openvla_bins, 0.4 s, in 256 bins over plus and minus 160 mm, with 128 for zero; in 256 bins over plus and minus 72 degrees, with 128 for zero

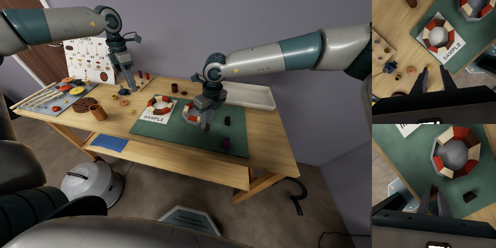R 92 1 574, 0 66 75, 82 -43 37, 23. L -266 -184 617, 0 66 75, 61 59 -53, 39. Camera 519, 0 -66 -75

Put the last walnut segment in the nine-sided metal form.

81 87 170 128 133 135 0 128 128 128 128 128 128 77
